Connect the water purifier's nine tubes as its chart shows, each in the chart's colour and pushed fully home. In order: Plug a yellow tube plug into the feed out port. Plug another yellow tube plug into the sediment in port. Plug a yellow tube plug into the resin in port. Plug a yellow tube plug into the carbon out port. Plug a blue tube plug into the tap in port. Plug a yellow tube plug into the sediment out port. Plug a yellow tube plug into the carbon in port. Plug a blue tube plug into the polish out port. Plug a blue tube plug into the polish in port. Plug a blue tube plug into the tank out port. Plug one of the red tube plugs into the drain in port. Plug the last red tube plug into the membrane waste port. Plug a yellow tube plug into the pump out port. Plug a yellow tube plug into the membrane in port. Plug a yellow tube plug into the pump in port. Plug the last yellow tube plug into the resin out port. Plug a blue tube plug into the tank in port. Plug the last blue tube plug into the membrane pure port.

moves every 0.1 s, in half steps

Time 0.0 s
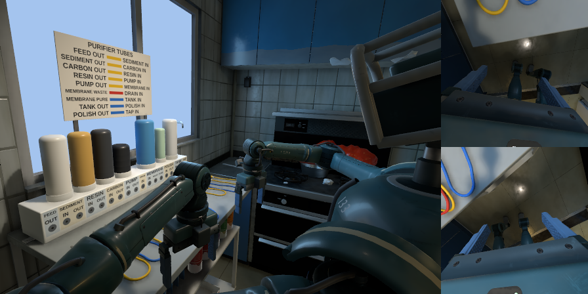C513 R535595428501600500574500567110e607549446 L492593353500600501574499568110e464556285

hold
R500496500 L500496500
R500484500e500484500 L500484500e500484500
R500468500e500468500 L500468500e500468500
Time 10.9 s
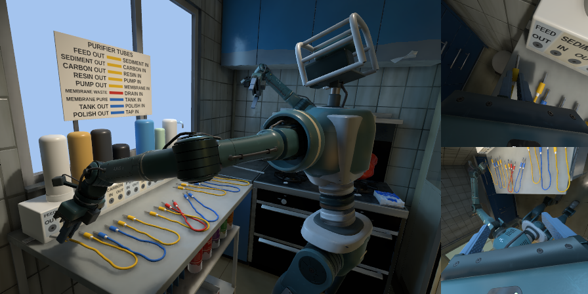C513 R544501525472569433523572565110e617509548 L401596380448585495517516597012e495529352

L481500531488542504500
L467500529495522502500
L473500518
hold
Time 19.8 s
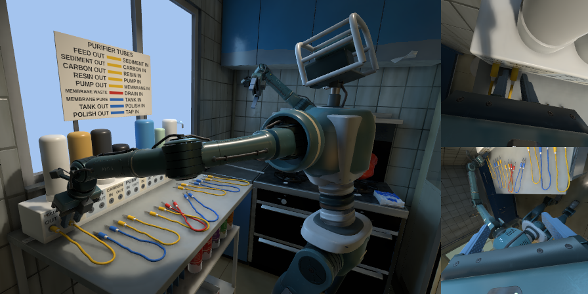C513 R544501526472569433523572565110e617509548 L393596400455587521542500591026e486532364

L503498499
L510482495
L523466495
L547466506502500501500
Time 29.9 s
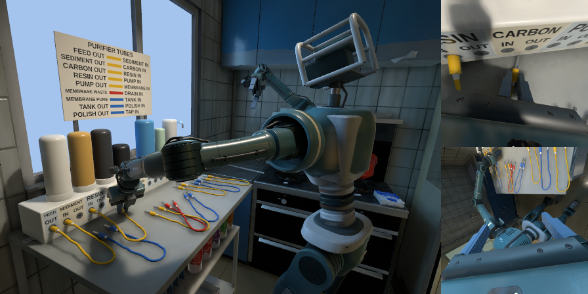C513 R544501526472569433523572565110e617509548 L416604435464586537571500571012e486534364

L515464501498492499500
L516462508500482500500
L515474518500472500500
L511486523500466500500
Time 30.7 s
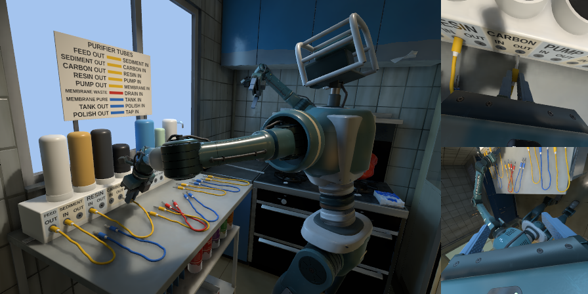C513 R544501525472569433523572565110e617509548 L421596441455586522543500590012e485533366

hold
L500500500500498500500
hold
hold
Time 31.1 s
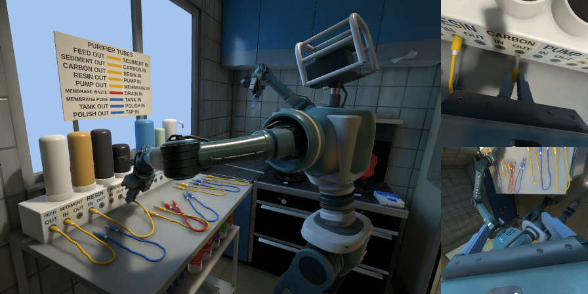C513 R544501525472569433523572565110e617509548 L421596441454586522542500591012e485533367

L490500505
L477498511e489498519
L469498515e487498525
L465498515501500503500
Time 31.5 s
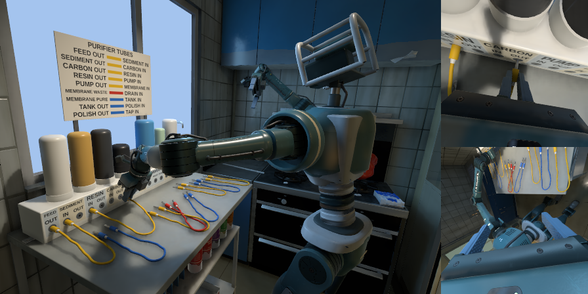C513 R544501525472569433523572565110e617509548 L417596443455587521542499591012e483533370

L465496515502500505500
L461496516504500508500
L458496517
L453496520
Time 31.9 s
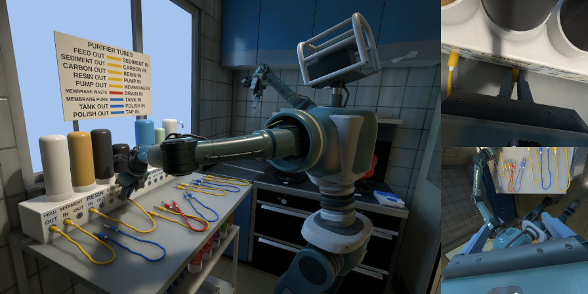C513 R545500525472569433523572565110e617509548 L414596445455587521542500591012e482534374

L458496517
hold
L470496513505500510500
hold
hold
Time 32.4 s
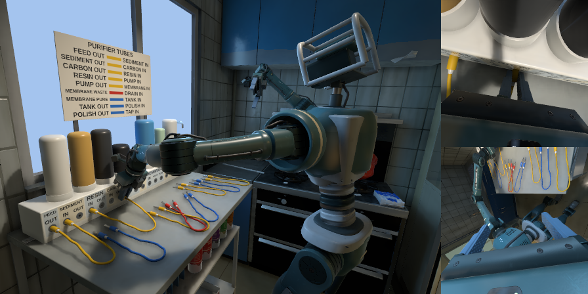C513 R545500525472569433523572565110e617509548 L413596445456587521542500591012e481534375

L485498506504500506500
L500500500503500503500
L503500499501500503500
L503500499501500503514
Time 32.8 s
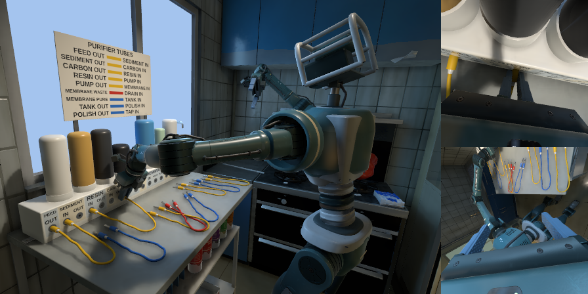C513 R544501526472569433523572565110e617509548 L413596445455587521542500591012e481534374

hold
hold
L500500500
L502496501
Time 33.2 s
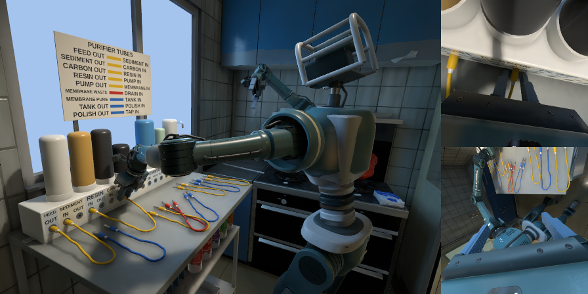C513 R544501525472569433523572565110e617509548 L413596445455586522542499591026e482534374

L511482499
L525468502
L545472524
L560484552
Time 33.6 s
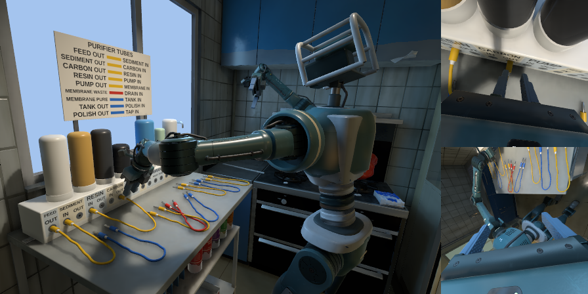C513 R544500525472569433523572565110e617509548 L420591448454586522542499591026e482533371

L570494573500498500500
L574498580e484502541
L576502581500498500500e482500547
L576500581500498500500
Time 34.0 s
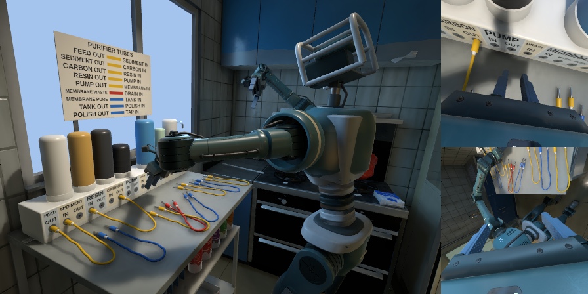C513 R544501526472569433523572565110e617509548 L436591464454586521541500591026e480533379

L576500581500496500500
L576500581
L576502581500498500500
L576500581500498500500
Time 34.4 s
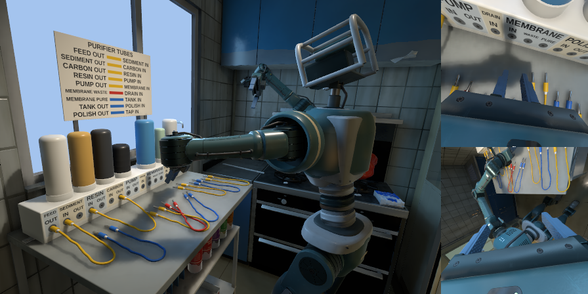C513 R544500525472569433523572565110e617509548 L452590481453586520539500592026e477536393

L576500581e495506587
L574502580500498500500e500504591
L574500580502498501500e506506593
L576502581502498501500e512512593
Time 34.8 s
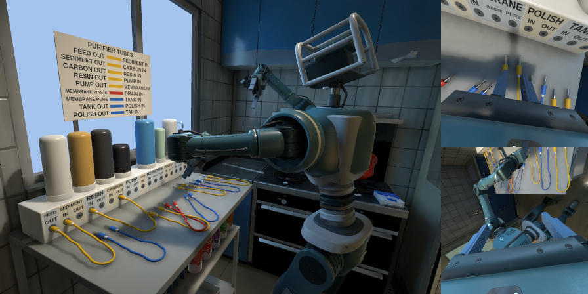C513 R544501526472569433523572565110e617509548 L469591498453586519537499593026e477537412

L576504581e519508598
L573508578499498502500
L560512565
L543514549
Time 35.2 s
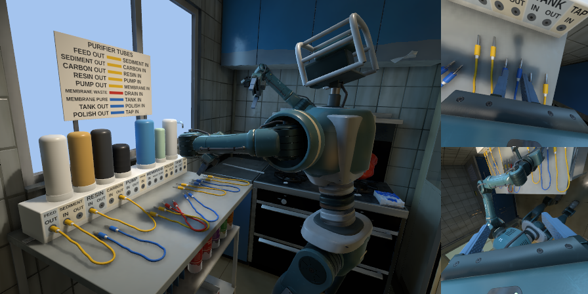C513 R544501526472569433523572565110e617509548 L483593513452586518536500593026e482539431

L523510525
hold
hold
hold
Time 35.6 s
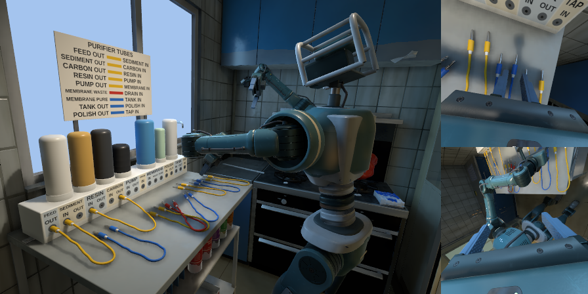C513 R544501525472569433523572565110e617509548 L485594514452586519536500593026e484540435

L488524504501500498500
L478546509501498496500
L480556508
L490550505
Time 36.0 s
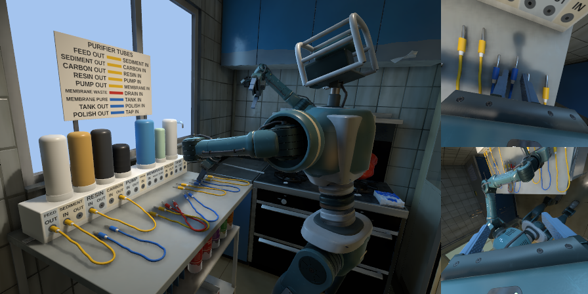C513 R544501526472569433523572565110e617509548 L481602516454587518535499594026e485544435

L497532501
hold
hold
L500504500501500498474
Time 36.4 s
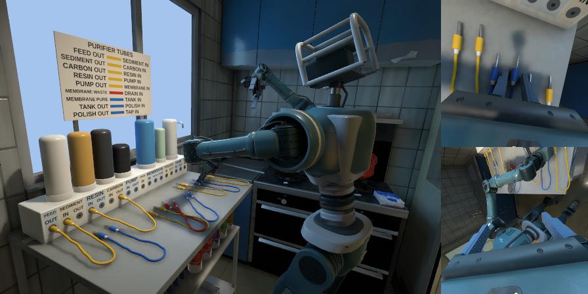C513 R544500525472569433523572565110e617509548 L481604516453586518535499594026e485546435

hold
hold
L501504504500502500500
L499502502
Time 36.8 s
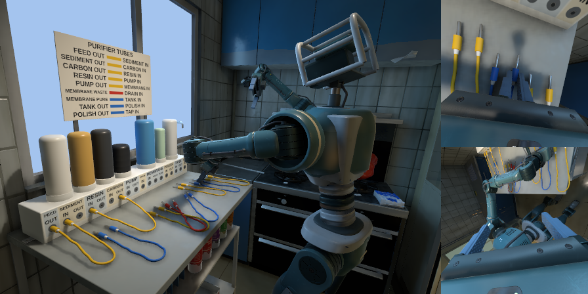C513 R544501525472569433523572565110e617509548 L481604516453586519535499594012e485546435

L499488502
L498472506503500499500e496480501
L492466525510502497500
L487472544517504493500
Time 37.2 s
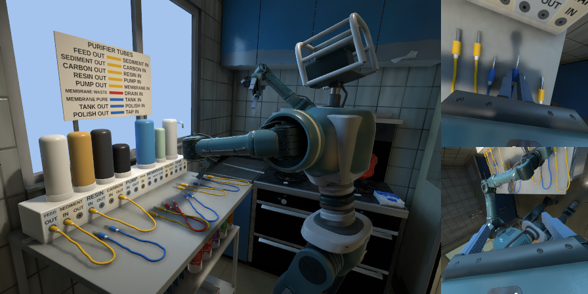C513 R544500525472569433523572565110e617509548 L480600519455586523536494593013e485543435

L480484563525506490500
L476490574529506489500
L469494578529506489500
L464494574527506490500
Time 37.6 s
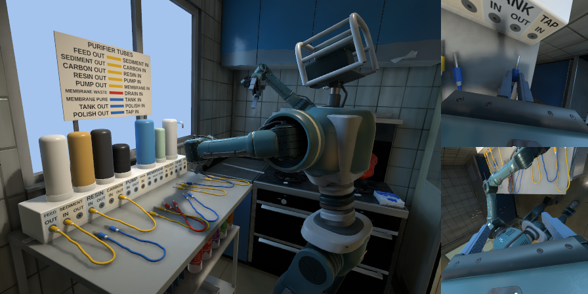C513 R544501525472569433523572565110e617509548 L475597535464584541538473588012e486545437

L461496557519506494500e509502516
L463498534
L476498515
hold
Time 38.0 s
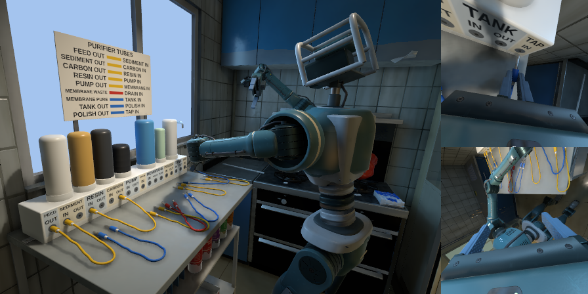C513 R544501526472569433523572565110e617509548 L469597541466582547540467586012e488546441

hold
L500500500
hold
L500500500499500497500
L500498500498502495500
L498498499498502493500
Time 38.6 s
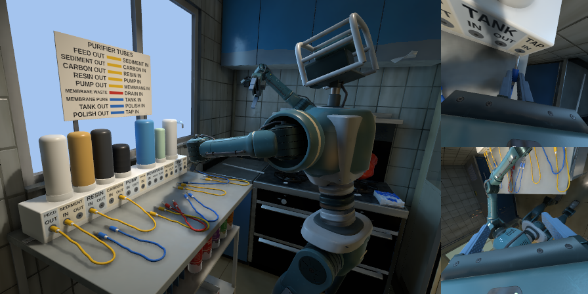C513 R544501525472569433523572565110e617509548 L469597541467582546540467586012e488545441

L498498499498502493500
L498498499498502493500
L497496501496502494500
L497498501496502494500
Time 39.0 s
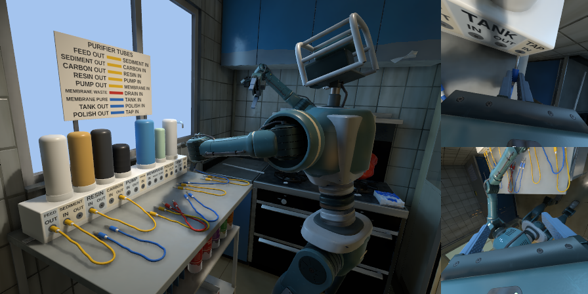C513 R544501525472569433523572565110e617509548 L468596541473585545539467586012e488545442

L500498500498504493500
L498498499498504493500
L496498499496502492500
L490498503
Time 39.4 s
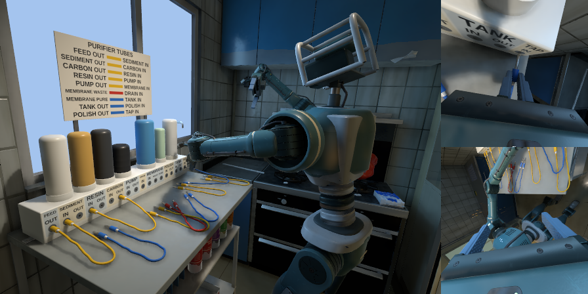C513 R544501525472569433523572565110e617509548 L468596541478587544540467586012e489544443

L480498508499500497500
L472498514
L465498515499500502500
L463498515502498505500
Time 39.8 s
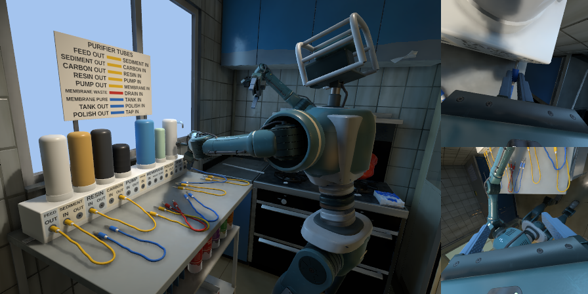C513 R544500525472569433523572565110e617509548 L465596543480588543539467586012e492544447

L456494519504498508500
L451494519
L446494522
L456496519507496509500
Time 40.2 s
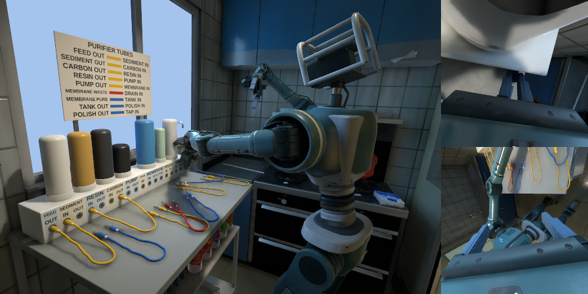C513 R545500525472569433523572565110e617509548 L460596545481589542540468586013e495543452

hold
hold
hold
L484498505506498506500
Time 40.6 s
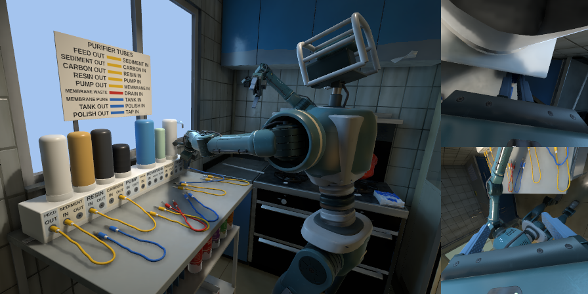C513 R545500525472569433523572565110e617509548 L460596545481589542539468586012e496543452

L498500499505500504500
L501500498503500503500
L501500498501500503514
hold
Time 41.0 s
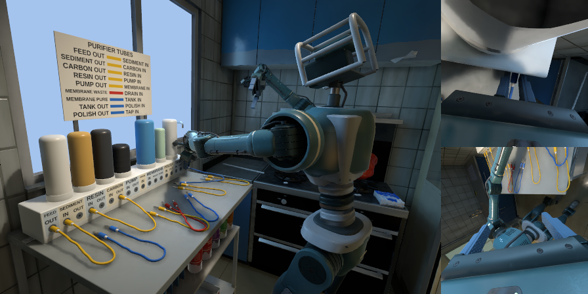C513 R544500526472569433523572565110e617509548 L460596545480588543540467586023e493544450

hold
hold
L501498498
L508478490
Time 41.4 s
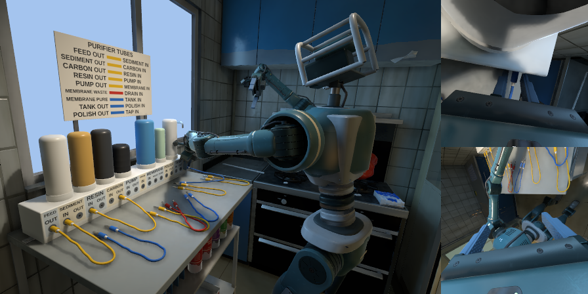C513 R544501526472569433523572565110e617509548 L460596544479588543540467586026e493544449

L519458477497498501500e473478467
L547458463491490507500e471474462
L576470452487484514500e475474468
L596486449483480519500
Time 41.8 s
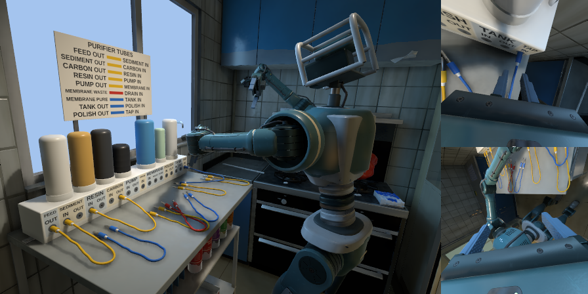C513 R544501525472569433523572565110e617509548 L471588536470588536535476590026e488539442

L600496448478478520500
L600508448476478519500
L598514449479478518500
L578526459483484513500e522508533
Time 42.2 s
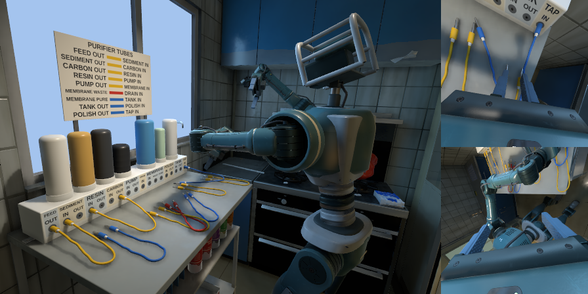C513 R544501526472569433523572565110e617509548 L492590525454587517523494597026e489538445

L554534472486490510500e520508528
L529526484492494506500
hold
hold
hold
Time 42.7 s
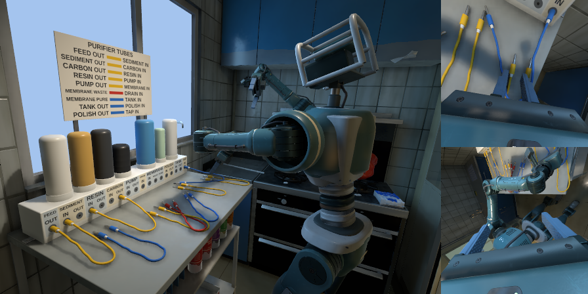C513 R544500525472569433523572565110e617509548 L497594522450586511520499598026e492540449

L487524502499500497500
L475546504
L476558502499500497500
L487550502501502498500
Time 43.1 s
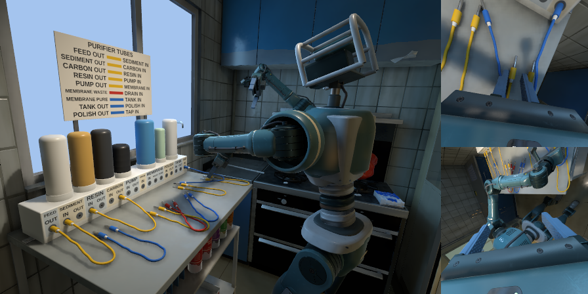C513 R544501525472569433523572565110e617509548 L493601523451587510519500598026e493543448

L496530501
L498510499
hold
L500504500500500500474
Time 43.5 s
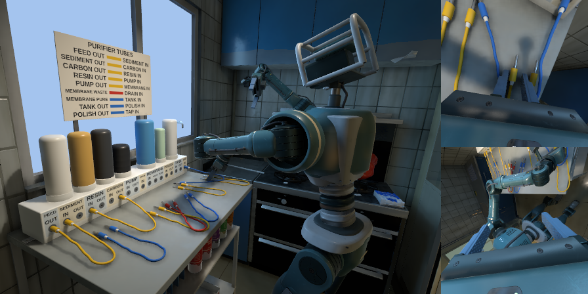C513 R544500525472569433523572565110e617509548 L492605523451587511520499598026e493545448

hold
hold
hold
hold
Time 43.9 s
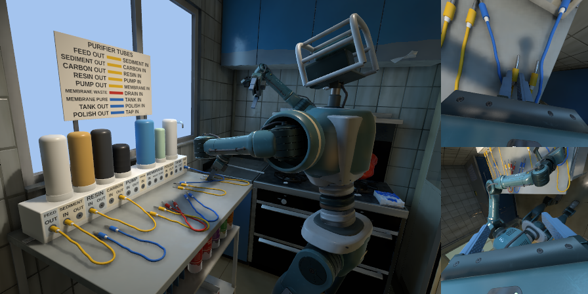C513 R544500525472569433523572565110e617509548 L492605523451587511520499598012e493545448

hold
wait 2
L499478502
L496448499
L484410478500496500500e476448479
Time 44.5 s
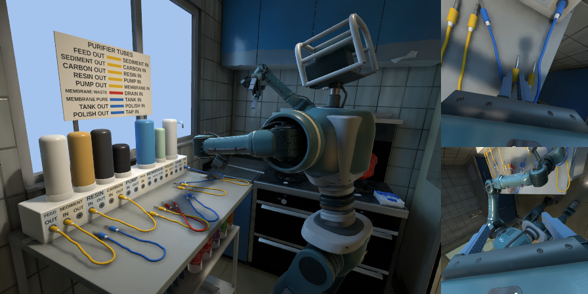C513 R544501526472569433523572565110e617509548 L492600523451587511520499598012e492543447

L471390454500494500500
L456386430500492500500
L448394417498490499500
L444396411498488499500
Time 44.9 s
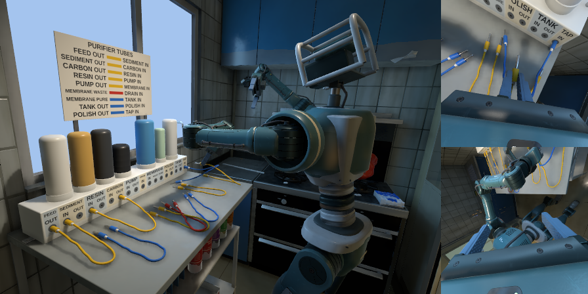C513 R544501525472569433523572565110e617509548 L486580512451587509516499599012e483532436

L443400408498488499500e469450413
L439410401498488499500
L435424393498488499500
L430448383498486499500
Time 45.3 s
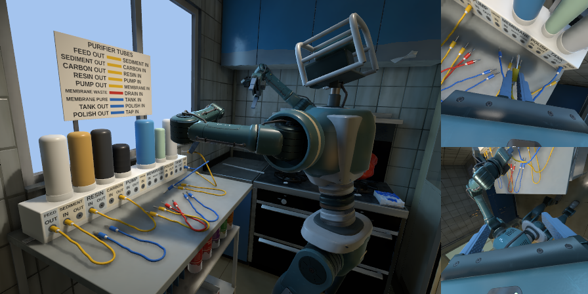C513 R544501526472569433523572565110e617509548 L471559490451587504507499600012e477524416

L425470379500486500500
L424488377500486500500e502500378
L425496375498486499500e511500381
L425498375497486501500
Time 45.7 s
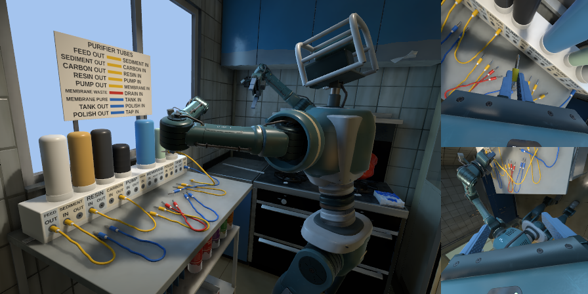C513 R544501525472569433523572565110e617509548 L455554464450587500497499600012e477523391

L424500377499486502500
L424506377500486500500
L424514377500484500500
L427532380498486499500
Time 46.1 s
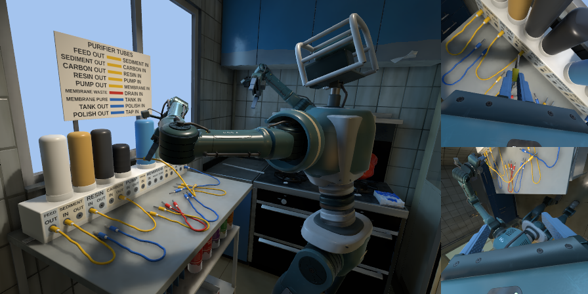C513 R544501525472569433523572565110e617509548 L438556438451587494487499599012e483526371

L430550385498488499500
L434570391500488500500
L440582397499488502500
L443588402499488502500
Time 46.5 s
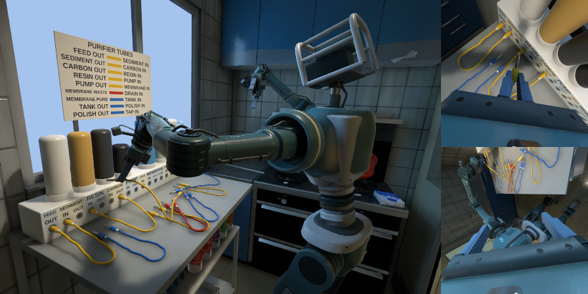C513 R544500525472569433523572565110e617509548 L424569415451587489478500598012e490528358

L442590404500490500500
L443588406500492500500
L451580415
L466556450502514501500
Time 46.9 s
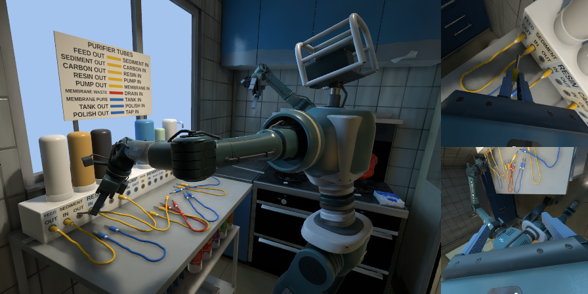C513 R544501525472569433523572565110e617509548 L412587396452587486472500596012e493529354

L483532488502536501500
L496514518500558500500
L503506533501570498500
L503504541501572498500
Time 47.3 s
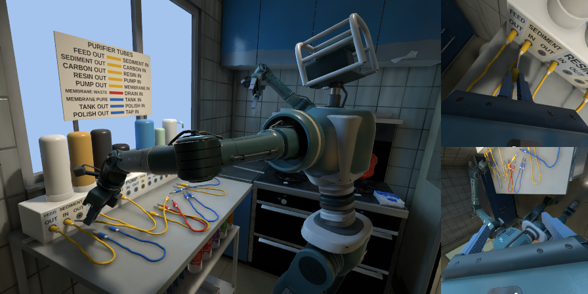C513 R544501525472569433523572565110e617509548 L410592397450587505509500600012e496528351

L495506539500566500500
L480518533500546500500
L467528527500524500500
L476522515
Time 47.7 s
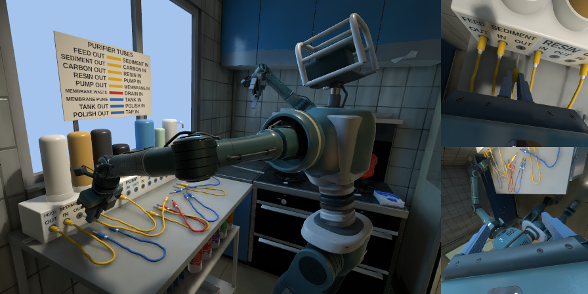C513 R544501525472569433523572565110e617509548 L406595404455586522542499591012e493529354

L492508506
hold
hold
hold
